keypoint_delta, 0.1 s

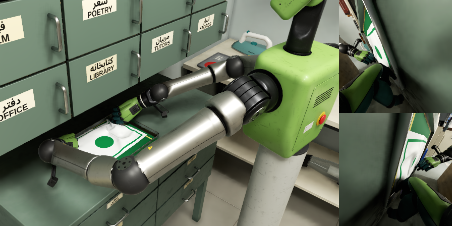R -164 833 1215, -72 44 53, -44 30 -85, 30, tips 15 15 124, 15 77 125, 6 44 74, -10 41 66, -22 39 59. L -340 832 986, -61 43 66, -79 -32 -53, 29, tips 15 -16 125, 15 -78 125, 6 -43 74, -10 -41 66, -21 -39 59. Camera 1706, 4 55 83, 100 -8 0

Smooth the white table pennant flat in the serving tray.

R500500500502499504498501496t500500500i500501500m500500500r500500500l500500500 L500503500t500500500i500499500m500500500l499500500
